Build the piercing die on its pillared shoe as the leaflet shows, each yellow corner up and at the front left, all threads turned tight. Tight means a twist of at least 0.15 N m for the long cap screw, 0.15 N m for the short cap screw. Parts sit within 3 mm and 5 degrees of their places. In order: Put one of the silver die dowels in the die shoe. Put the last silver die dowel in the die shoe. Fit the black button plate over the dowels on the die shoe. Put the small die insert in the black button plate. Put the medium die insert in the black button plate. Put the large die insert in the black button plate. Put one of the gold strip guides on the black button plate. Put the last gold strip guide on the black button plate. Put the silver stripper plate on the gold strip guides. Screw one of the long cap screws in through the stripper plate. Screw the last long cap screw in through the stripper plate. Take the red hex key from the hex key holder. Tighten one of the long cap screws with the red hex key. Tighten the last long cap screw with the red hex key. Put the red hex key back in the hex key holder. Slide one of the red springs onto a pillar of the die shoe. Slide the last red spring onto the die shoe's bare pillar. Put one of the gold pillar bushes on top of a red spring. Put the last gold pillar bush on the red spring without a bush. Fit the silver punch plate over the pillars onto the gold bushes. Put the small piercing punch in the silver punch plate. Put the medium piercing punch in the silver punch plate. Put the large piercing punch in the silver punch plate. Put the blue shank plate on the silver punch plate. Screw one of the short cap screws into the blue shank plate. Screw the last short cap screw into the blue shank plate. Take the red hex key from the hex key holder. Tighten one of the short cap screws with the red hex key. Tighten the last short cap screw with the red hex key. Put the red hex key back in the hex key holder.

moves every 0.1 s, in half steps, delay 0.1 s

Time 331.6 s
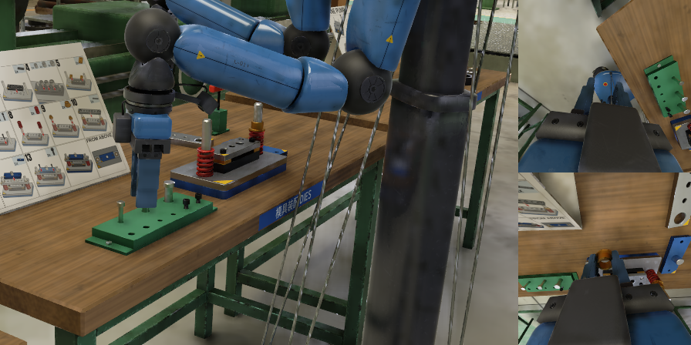C518 R452593660500600499540501592027e528553641 L466594509497600499470500595037e542551536

L499502497 B503501508
L499502497
hold
hold
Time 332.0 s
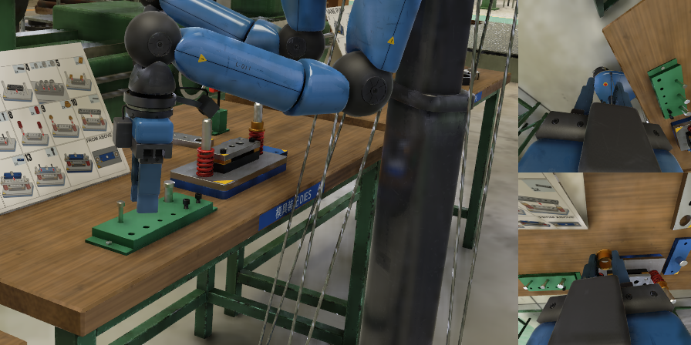C518 R450593657500600500538500592027e526553639 L466595506497600499468500595037e542551534

hold
hold
hold
hold
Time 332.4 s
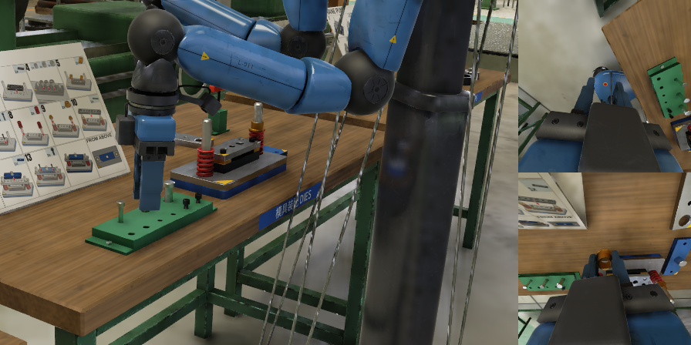C518 R450593658500600499538501592027e526553639 L467594507497600499468500595037e542551534

hold
hold
R511492490503496499500
R521484475505490499500
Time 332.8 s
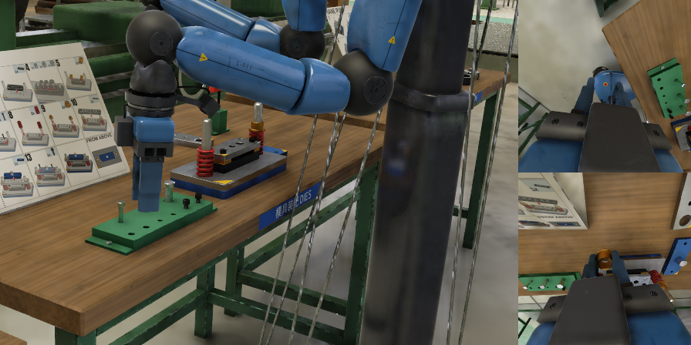C518 R450593657500600500538500592027e526553639 L467594506497600499468500595037e542551534

R534476458510482499500
R548470442513476498500
R562468434509470501500
R572470433503466502500
